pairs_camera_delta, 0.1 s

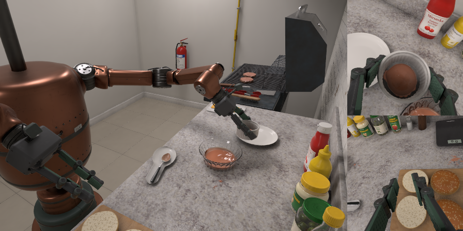R -201 173 530, 77 63 13, -23 45 -86, 31. L 317 56 911, 72 68 14, -26 45 -85, 86. Camera 1506, -3 -89 -46

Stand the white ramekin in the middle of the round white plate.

R: position x=+0 y=+0 z=+0 | L: position x=+47 y=-28 z=+55 rotation rx=-0.1 ry=-2.7 rz=-1.4 grip=-10
